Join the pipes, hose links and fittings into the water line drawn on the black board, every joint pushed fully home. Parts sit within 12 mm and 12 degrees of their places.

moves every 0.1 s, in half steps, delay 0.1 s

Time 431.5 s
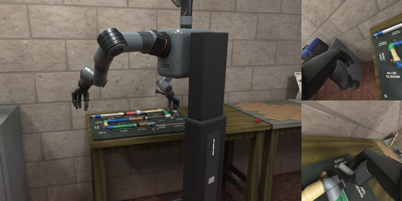C513 R541626716499600501567500575018t517528624i525564624m506561625r487540566e575509713 L406588591500600500574500433056t516489623i527417624m506417624r487460567e464500504

hold
Ri500495500
Rt500502499i500498499
Rt501515496i499493497m500494497r500500499
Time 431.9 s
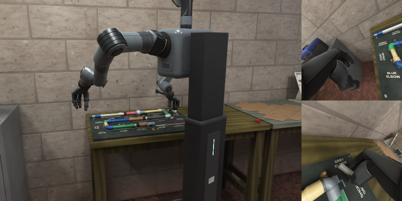C513 R541626716499600501567500575018t517526624i525561625m506561625r487540566e575509713 L406588591500600500574500433056t516489623i527417624m506417624r487460567e464500504

Rt503527492i499489496m500488495r500500497
R500496500500498500500t504533487i499484494m500485493
R498474495500496500500t504531488r500500497
R495452485500494500500i499483494m500485493r500500497
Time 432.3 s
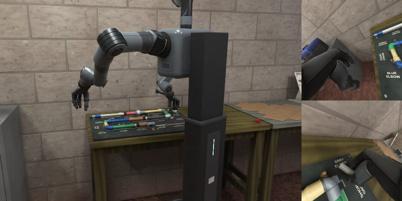C513 R541626716499600500566500575013t517530623i525560625m506560624r487541564e575509713 L406588591500600500574500433056t516489623i527417624m506417624r487460567e464500504

R487444459500484500500
R478448435500474500500r500500497e479466499
R472464422500468500500
R470484417501464498500i499483493r500501497
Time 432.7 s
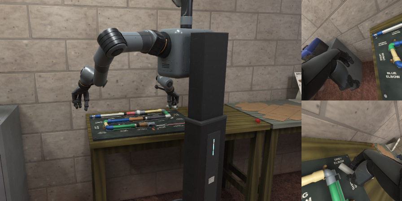C513 R538615708499600500557500582013t517530623i525560625m506559624r487541561e574501713 L406588592500600500574500433056t516489623i527417624m506417624r487460567e464500504

R471496415499464497500
R471498415498464499500
R471500415500464500500r500501499
R471500415500464500500
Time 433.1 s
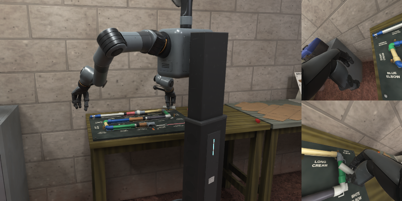C513 R532613689500600500532500595013t517530623i525559625m506559624r487542558e563503711 L406588591500600500574500433056t516489623i527417624m506417624r487460567e464500504

R471500415500464500500
R471500413500464500500
R471500413498464499500
R472500418498466499500
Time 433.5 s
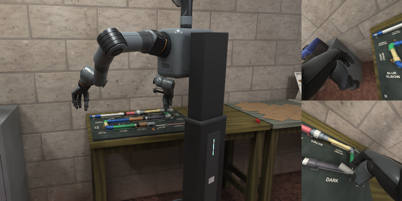C513 R525613670500600500505500600013t517530623i525559625m506559624r487542557e549508705 L406588591500600500574500433056t516489623i527417624m506417624r487460567e464500504

R471506420499466502500
R475516427499468502500
R484526450500478500500
R492532474500490500500
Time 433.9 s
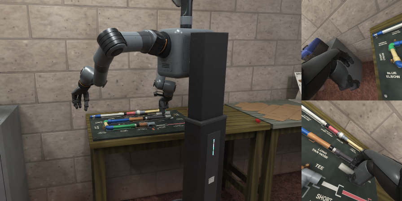C513 R519614652500600500479500598013t517530623i525559625m506559624r487542557e537514695 L406588591500600500574500433056t516489623i527417624m506417624r487460567e464500504

R497524490500496500500
R501512496498498499500
R501504498
hold
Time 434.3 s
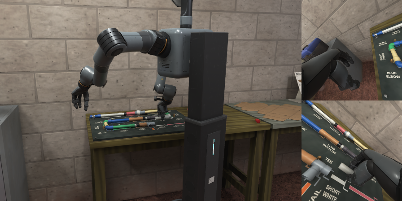C513 R518620649500600500474500596013t517530623i525559625m506559624r487542557e534518692 L406588592500600500574500433056t516489623i527417624m506417624r487460567e464500504

hold
hold
R500516483501496504500
R499532466499492508500
R500530470498494506500
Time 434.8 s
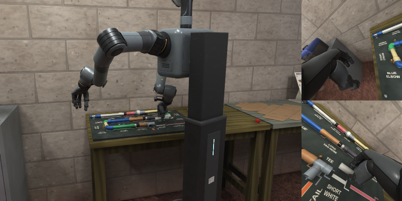C513 R518621647499600500472500596013t517530623i525559625m506559624r487542557e534520691 L406588592500600500574500433056t516489623i527417624m506417624r487460567e464500504

R499524485
R499516496
R500510500
hold
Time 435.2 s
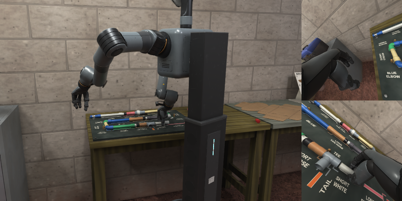C513 R518627643497600499470500595013t517530623i525559625m506559624r487542557e533525687 L406588591500600500574500433056t516489623i527417624m506417624r487460567e464500504

hold
hold
R500502500499500502500
R498500499498500506500
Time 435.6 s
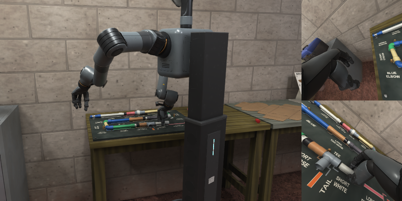C513 R518627643496600499470500595013t517530623i525559625m506559624r487542557e533525687 L406588591500600500574500433056t516489623i527417624m506417624r487460567e464500504

R492498497
R489500496
R485500495
R485500495
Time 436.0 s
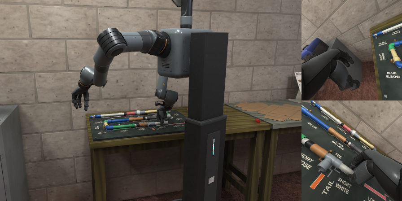C513 R516627642494600498470500595013t517530623i525559625m506559624r487542557e533525687 L406588591500600500574500433056t516489623i527417624m506417624r487460567e464500504

R490500499
hold
hold
R492500497
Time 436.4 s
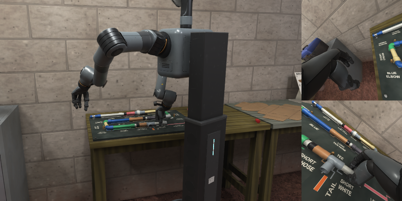C513 R514627642494600498470500595013t517530623i525559625m506559624r487542557e532525686 L406588591500600500574500433056t516489623i527417624m506417624r487460567e464500504

R483500494500502500500
R477500492500506500500
R475500491500510500500
R474500489500510500500
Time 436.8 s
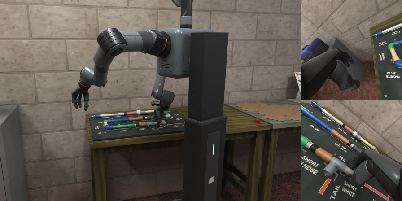C513 R511627641495600498473500596013t515530623i525559625m506559624r487542557e531525685 L406588592500600500574500433056t516489623i527417624m506417624r487460567e464500504

R470500489499508502500t507531488i499484494r500501499
R472500490t507531488e501510496
R476500489499502504500 L493504495
hold
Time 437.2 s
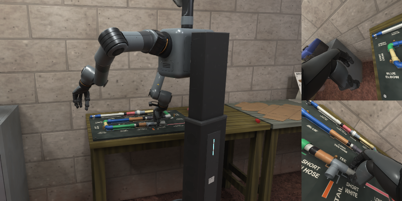C513 R510627640496600499479500598012t512531623i525559625m506560624r486543556e532527684 L407588592500600499574500433056t516489623i527417624m506417624r487460567e463500504

R477500492 L495504496
hold
R475500491
R474500491
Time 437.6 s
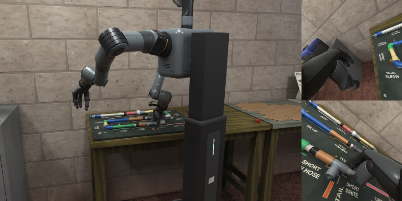C513 R510627640495600499479500598012t511531623i525559625m506560624r486543556e532528684 L407588591500600499574500433056t516489623i527417624m506417624r487460567e464500504

hold
hold
R498500499499490504500 L494504500
R517500506497482503500
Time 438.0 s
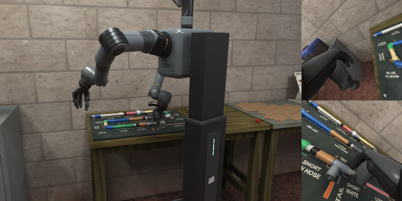C513 R510627640495600499478500598012t510531622i525559625m506560624r486543556e532528684 L407588591500600499574500433056t516489623i527417624m506417624r487460567e464500504

R517500506499486502500t508530488i499484493
R511500504
L503498503
R509500503 L505496504
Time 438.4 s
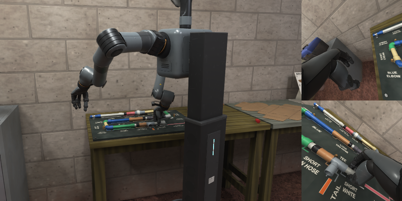C513 R511626641494600498470500595012t513531623i525560625m506559624r486543556e531525685 L406588591500600500574500433056t516489623i527417624m506417624r487460567e464500504

L503498503
Rt504530488m500486493
R506500500t503523492i499487495m500489495
R498500499t501508498i500496499m500496499
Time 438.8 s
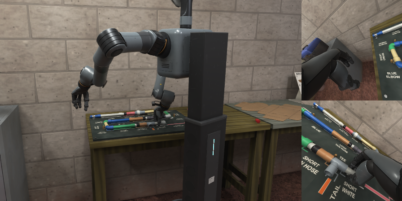C513 R511626641493600498470500595012t513531623i525560625m506559624r486543556e532525685 L406588592500600500574500433056t516489623i527417624m506417624r487460567e464500504

R492500497t501499500i500501500m500501500 L503498497
R492500497t501499500i500501500m500501500
Rt501499500i500502500m500502500
Rt501499500i500502500m500502500
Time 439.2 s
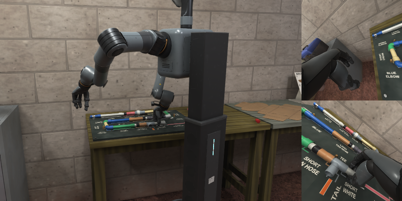C513 R510626641494600498470500596017t513528623i525562625m506561625r486543556e531525685 L407588592500600500574500433056t516489623i527417624m506417624r487460567e464500504

R498496499t501496500i501506500m500506500r500499502 L498500499
R504474506500504500500t503490500i501511500m500513500r500498505
R516450516501510498500t503486501i501515500m500516500r500497506
R532448530501522498500t502487500i501514499m500515500r500498506
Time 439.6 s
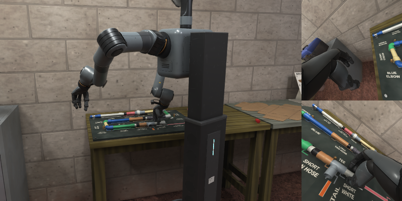C513 R511622641494600498472500596033t515521623i526571625m506571625r487542560e531524686 L406588591500600500574500433056t516489623i527417624m506417624r487460567e464500504

R547458546501532498500t501492500m500508500r500499505
R555474555501536498500t501497500i500504500r500500504 L499500502
R554490557501538498500e553494548
R554498557501538498500
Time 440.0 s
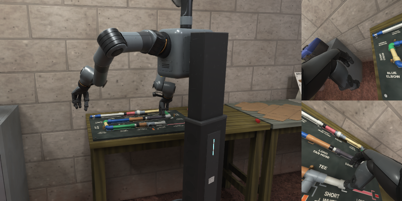C513 R521614652495600500496500600054t517511624i527582625m506582625r487540566e537518695 L406588591500600500574500433056t516489623i527417624m506417624r487460567e464500504

R557500556501538498500
R555500555501538498500
R555500555498538499500
R555500555499538497500
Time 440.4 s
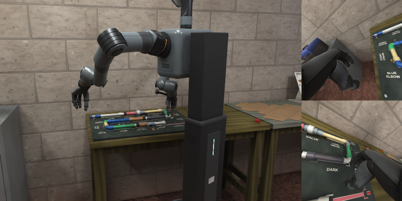C513 R533614664496600501525500597054t517511624i527582625m506582625r487540566e550517704 L406588591500600500574500433056t516489623i527417624m506417624r487460567e464500504

R556500558501538498500
R557500556501538498500
R555500555501538498500
R553500555501538498500
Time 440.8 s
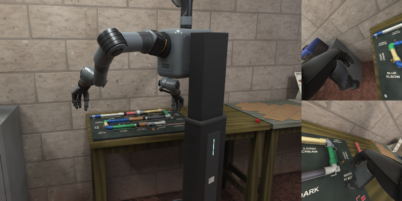C513 R545614677497600502552500585054t517511624i527582625m506582625r487540566e565512710 L406588591500600500574500433056t516489623i527417624m506417624r487460567e464500504

R554500557499538497500
R555500555498536499500
R555500555498536499500
R554500557499538497500
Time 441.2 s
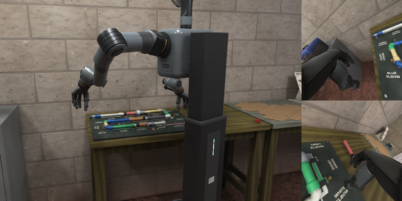C513 R557614689498600501574501567054t517511624i527582625m506582625r487540566e580507714 L406588591500600500574500433056t516489623i527417624m506417624r487460567e464500504

R556500558501538498500
R555500555500538500500
R555500555498538499500
R551498554499536497500
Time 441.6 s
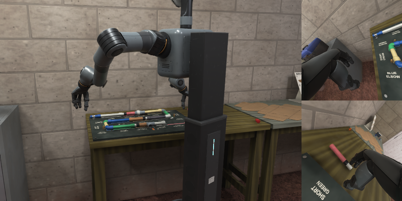C513 R569614702499600501591500542054t517511624i527582625m506582625r487540566e595501713 L406588591500600500574500433056t516489623i527417624m506417624r487460567e464500504

R548500551499534497500
R536508536500524500500
R524514523500516500500
R512510513500508500500
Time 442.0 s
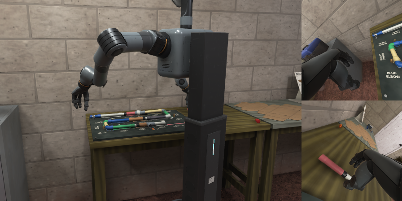C513 R578615712500600500598500521054t517511624i527582625m506582625r487540566e604499711 L406588591500600500574500433056t516489623i527417624m506417624r487460567e464500504

R506506508500504500500
hold
hold
hold
R502516501t500506500i500495500m500495500
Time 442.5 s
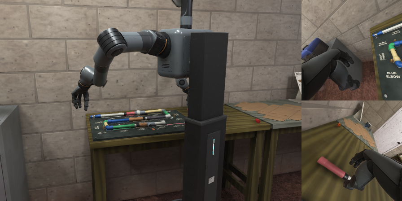C513 R579617713500600500598500518054t517511624i527582625m506582625r487540566e605500711 L406588591500600500574500433056t516489623i527417624m506417624r487460567e464500504

R502532501502502501500
R502540501t500506500i500495500m500495500
R502540501t500504500i499495500m500495500
R500534500t500504500i499494500m500495500
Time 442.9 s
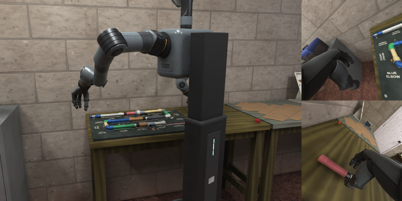C513 R580623714500600501599500517044t517517624i526577625m506577625r487540566e603504711 L406588591500600500574500433056t516489623i527417624m506417624r487460567e464500504

R500526500t500504500i499494500m500495500
R500516500t500504500i499494500m500495500
R500510500t500504500i499494500m500495500
Rt500505500i499494500m500495500
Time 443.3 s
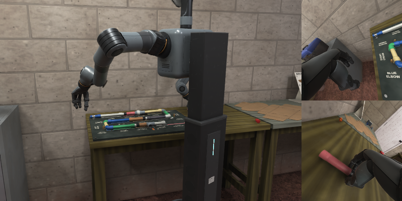C513 R580629714500600501599500517032t517521624i526570625m506570625r487540566e600508711 L406588591500600500574500433056t516489623i527417624m506417624r487460567e464500504

Rt500505500i499494500m500495500
Rt500505500i499493500m500495500
Rt500502500i500498500m500495500
Rt500503499i500497499m500499499
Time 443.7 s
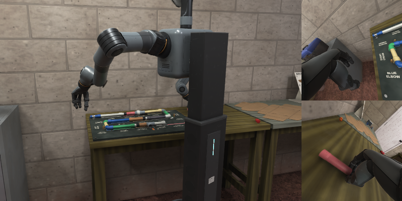C513 R580629714500600501599500517022t517526624i525563625m506565625r487540566e600508711 L406588591500600500574500433056t516489623i527417624m506417624r487460567e464500504

Rt501515496i499492497m500495497r500500499
Rt503527491i499486495m500490495r500500497
Rt504533487i499483494m500486494
Rr500500497
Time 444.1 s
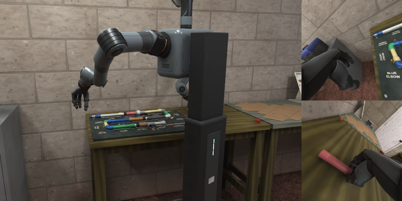C513 R580629714500600501599500517018t517528623i525562625m506563624r487540565e600508711 L406588591500600500574500433056t516489623i527417624m506417624r487460567e464500504

Ri499482493m500486494r500500497
Rr500500497
Rr500500497
R500496500
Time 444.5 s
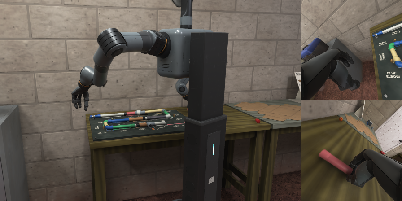C513 R580629714500600501599500517017t517529623i525562625m506563624r487540561e600508711 L406588591500600500574500433056t516489623i527417624m506417624r487460567e464500504

R501474498500504500500r500501497
R501450492500508500500
R500442481500518500500
R499444468500528500500r500501499
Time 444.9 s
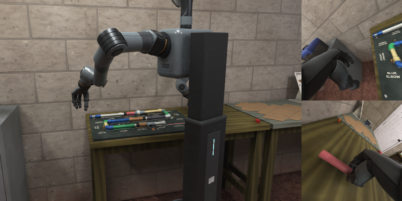C513 R580624713500600501599500514017t516529623i525562625m506563624r487541558e603505711 L406588592500600500574500433056t516489623i527417624m506417624r487460567e464500504

R499456461500532500500
R499472461500534500500
R498484463500534500500
R499492461498536499500e503498497
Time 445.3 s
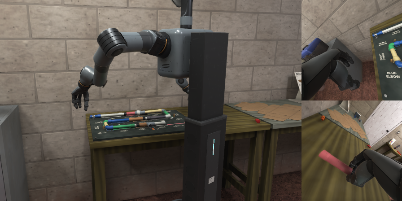C513 R579614705499600501600501491017t516529623i525562625m506563624r487542557e608500710 L406588591500600500574500433056t516489623i527417624m506417624r487460567e464500504

R499496460498536499500
R499498461500534500500
R499500461500534500500
R499500460500534500500
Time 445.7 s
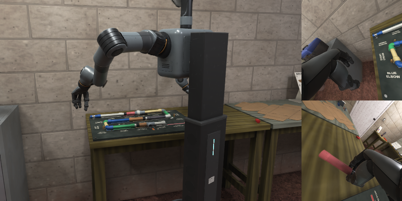C513 R579613697500600501594501465017t516529623i525562625m506563624r487542557e609500709 L406588591500600500574500433056t516489623i527417624m506417624r487460567e464500504

R499500461500534500500
R499500461500534500500
R499498461500534500500
R499500461500536500500
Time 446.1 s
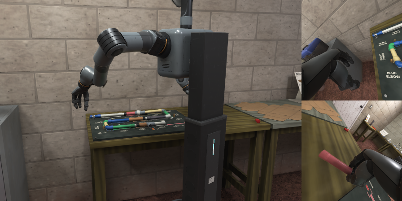C513 R579613688500600501581500441017t516529623i525562625m506563624r487542557e612501708 L406588591500600500574500433056t516489623i527417624m506417624r487460567e464500504

R499500460500536500500
R499500460499534502500
R500500464499530502500
R498498470500526500500
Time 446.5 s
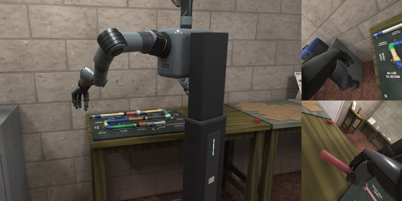C513 R579613679500600501562501422017t516529623i525562625m506563624r487542557e616501706 L406588591500600500574500433056t516489623i527417624m506417624r487460567e464500504

R498498482500516500500
hold
hold
hold
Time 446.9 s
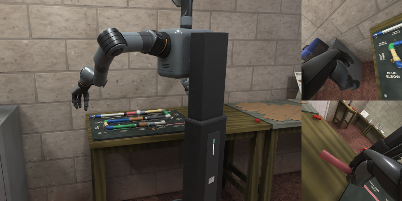C513 R578613675500600501552501414017t516529623i525562625m506563624r487542557e618501705 L406588591500600500574500433056t516489623i527417624m506417624r487460567e464500504

B500500503
B500500513
B500500527
B500500541
L499502496 B500500552
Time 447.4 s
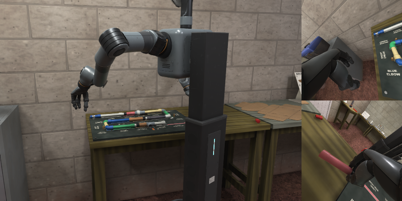C513 R576613676500600501555501416017t516529623i525562625m506563624r487542557e614501707 L406588586500600499577500436056t516489623i527417624m506417624r487460567e467500501

R498500499 B500500561
R498500499 B500500568
L501498498 B500500573
B500500574
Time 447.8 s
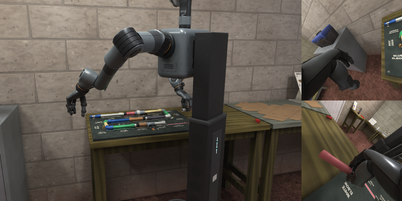C513 R559613678500600501569501428017t516529623i525562625m506563624r487542557e592501716 L409588559500600500587500450056t516489623i527417624m506417624r487460567e484500487

B500500574
B500500571
B500500565
B500500557
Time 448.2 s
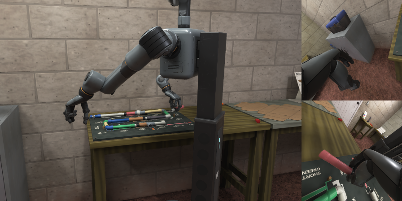C513 R540613677500600501583501445017t516529623i525562625m506563624r487542557e563501721 L420588527500600500596500471056t516489623i527417624m506417624r487460567e509500473

L499500502 B500500547
Rt505530488i498481493r500501499 B500500535
B500500521
R502500501 L499498502 B500500507
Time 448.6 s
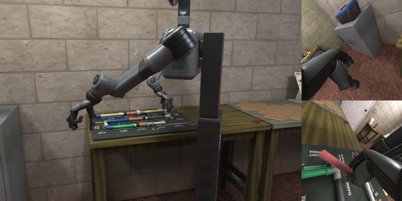C513 R527613673500600501591501458017t517529623i525562625m506563624r486542557e543501721 L430588508500600500599500486056t516489623i527417624m506417624r487460567e527500468

L499498504
R501500503
hold
hold
